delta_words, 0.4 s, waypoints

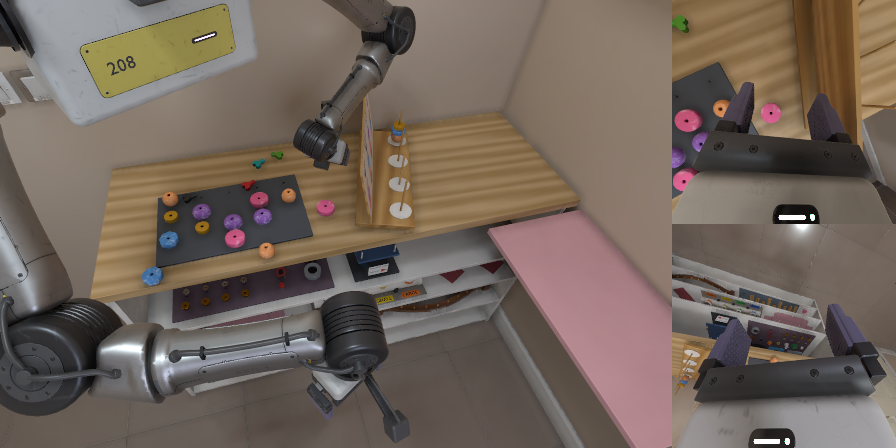R 25 598 195, 0 100 0, -73 0 -69, 94. L -2 648 790, 21 74 63, 95 0 -32, 67. Base. Camera 1679, 1 76 65, 100 -1 0

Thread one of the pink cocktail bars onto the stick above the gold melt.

R right 0 tipaway 0 L left 15 down 135 near 19 cw 5 B500500500
